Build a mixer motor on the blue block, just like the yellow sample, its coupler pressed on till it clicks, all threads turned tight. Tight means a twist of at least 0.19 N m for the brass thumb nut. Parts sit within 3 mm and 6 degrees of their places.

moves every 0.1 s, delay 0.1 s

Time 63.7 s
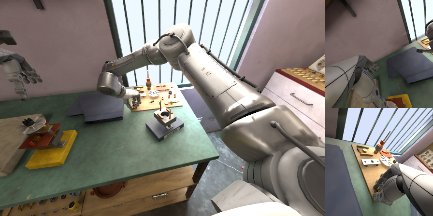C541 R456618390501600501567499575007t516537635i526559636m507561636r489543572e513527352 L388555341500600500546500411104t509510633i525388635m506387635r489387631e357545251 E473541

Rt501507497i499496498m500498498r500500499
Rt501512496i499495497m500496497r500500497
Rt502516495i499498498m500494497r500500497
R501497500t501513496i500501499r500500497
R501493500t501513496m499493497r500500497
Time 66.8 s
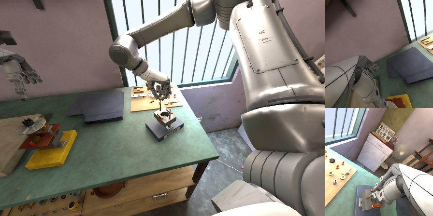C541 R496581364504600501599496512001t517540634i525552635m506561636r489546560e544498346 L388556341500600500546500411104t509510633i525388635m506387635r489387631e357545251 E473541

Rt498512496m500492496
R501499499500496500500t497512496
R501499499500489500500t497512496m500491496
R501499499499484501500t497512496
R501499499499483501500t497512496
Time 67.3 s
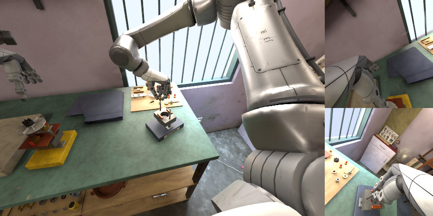C541 R496581364503600500597497526001t517540634i525552635m506561636r489546560e546497345 L388556341500600500546500411104t509510633i525388635m506387635r489387631e357545251 E473541

R501499500500483500500t497512496
R500500500500483500500t497512496i500503500
R500500499499483500500t497512496
R500499499499482500500t497512496e506496497
R501499500500482500500t497512496
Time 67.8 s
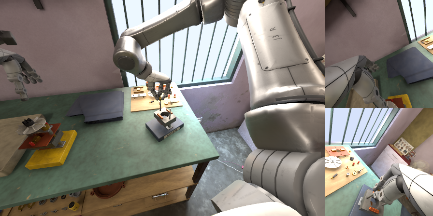C541 R496581364503600500583497555001t517540634i525553635m506561636r489546560e550495344 L388556341500600500546500411104t509510633i525388635m506387635r489387631e357545251 E473541

R501499499500483501500t497512496
R501500499500487501500t496512496
R501502500500494500500t496511496
R500503500t496511496
R500504499t496512496
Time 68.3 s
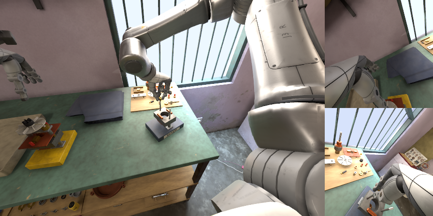C541 R496582365503600500572498570001t517540634i525553635m506561636r489546560e553494343 L388555341500600500546500411104t509510633i525388635m506387635r489387631e356545251 E473541

R501503499t496512496
R501503499t496512496m500491495
R501502499t496512496
Rt496512496
Rt496512496
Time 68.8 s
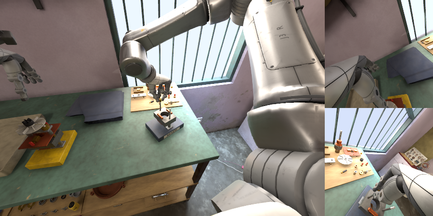C541 R496584365503600500572498569001t517540634i525553635m507561635r489546560e552495344 L388556341500600500546500411104t509510633i525388635m506387635r489387631e357545251 E473541

Rt496512496
Rt496512496
R501504499500499500500t496512496
R500511499500498500500t496512496
R500519499500497500500t496512496
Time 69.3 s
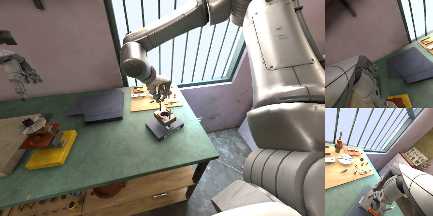C541 R496586365503600500571498570001t517540634i525553635m507561635r489546560e552496345 L388555341500600500546500411104t509510633i525388635m506387635r489387631e357545251 E473541

R500524499500495500500t496512496
R501525499500495501500t496512496
R501521500500496501500t496512496e494509505
R501514499t496512496
R500506499500499500500t496512496
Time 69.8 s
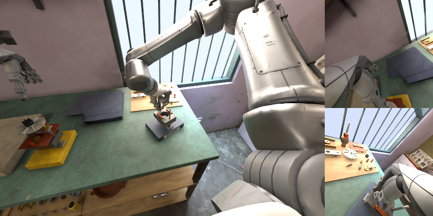C541 R496597364503600500566498575001t517539634i525553635m507561635r489546560e549501348 L388555341500600500546500411104t509510633i525388635m506387635r489387631e357545251 E473541

Rt496512496
Rt496512496
Rt496512496
Rt496512496
Rt496512496
Rt498506498i500501500m500495498
Rt500499500i500501500m500499500
Rm500501500
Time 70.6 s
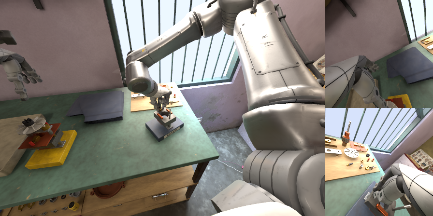C541 R496598365503600500566498575002t517539634i525552635m507561635r489546560e549501348 L388555341500600500546500411104t509510633i525388635m506387635r489387631e357545251 E473541

Ri500502501
Rt500499500i501505502m500501500
Ri501506502
Rt499495500i501509501m500504499r500500501
Rt499491500i500510499m500508499r500498505
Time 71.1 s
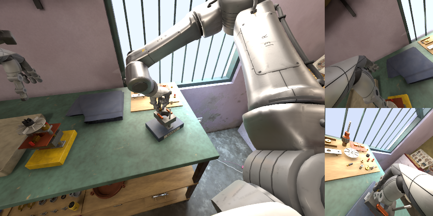C541 R496598365503600500566498575006t516538634i525556636m507564636r489546560e549501348 L388555341500600500546500411104t509510633i525388635m506387635r489387631e357545251 E473541

R501496499t499491500i500513500m500507499r500499506
R501490499t499492500i501511500m500502500r500499506
R501480499t500499500i501505500m500498501r500499506
R501470499t501503500i500500499
R501464501t501505500m500498500r500499503
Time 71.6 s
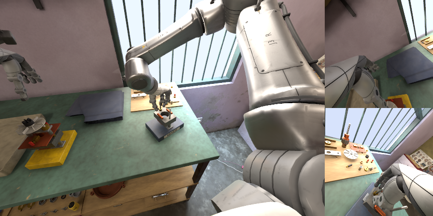C541 R496594364503600500566498575025t515528634i526569637m507570635r489544568e551499346 L388555341500600500546500411104t509510633i525388635m506387635r489387631e357545251 E473541

R502463504500499500500
R503470512500496500500
R506482524500494500500
R509495535501492500500e514504501
R512509544501490500500e515511505
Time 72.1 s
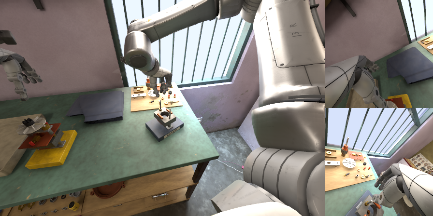C541 R497578370503600500562498579019t516533634i525568635m507568635r489543571e559494343 L388555342500600500546500411104t509510633i525388635m506387635r489387631e357545251 E473541

R513517548501488501500e515517508
R514521550501488501500e514520509
R514521550501488501500e511520509
R513521549501488501500
R513521549501488501500
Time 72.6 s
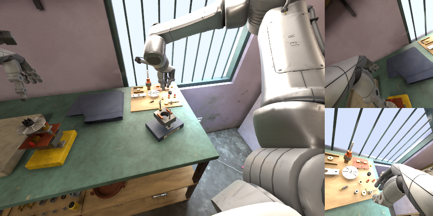C541 R503586396502600500545499590019t516533634i525568635m507568635r489543571e567502346 L388556341500600500546500411104t509510633i525388635m506387635r489387631e356545251 E473541

R513522549502488501500
R513522549502488501500
R513521550501488501500
R513521550501488502500
R512521549502488502500
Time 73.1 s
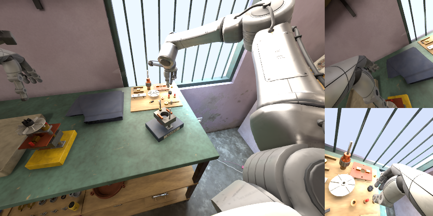C541 R510598422502600500524499597019t516533634i525568635m507568635r489543571e570514351 L388555341500600500546500411104t509510633i525388635m506387635r489387631e356545251 E473541

R512521547502488501500
R511520545502489501500
R510516536502491501500
R506510524502494502500
R503505512
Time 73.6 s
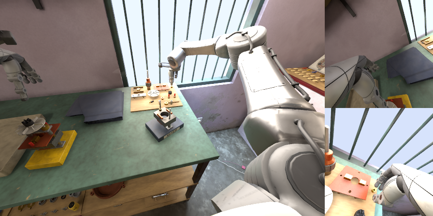C541 R516609448501600500503499600019t516533634i525568635m507568635r489543571e567532356 L388556341500600500546500411104t509510633i525388635m506387635r489387631e356545250 E473541

R500502504501499501500
hold
hold
R500499498501500500500
hold
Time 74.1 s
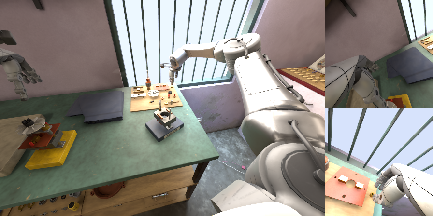C541 R516610450500600501501499600019t516533634i525568635m507568635r489543571e567533357 L388555341500600500546500411104t509510633i525388635m506387635r489387631e357545251 E473541

hold
hold
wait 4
R499503498
R499508498
R500513498
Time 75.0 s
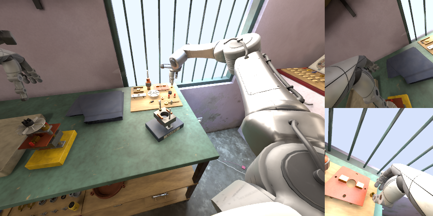C541 R516611450500600502501498600019t516533634i525568635m507568635r489543571e567534357 L388555341500600500546500411104t509510633i525388635m506387635r489387631e356545251 E473541

R500515498
R500513498
R500509498
R500504498
R500501499
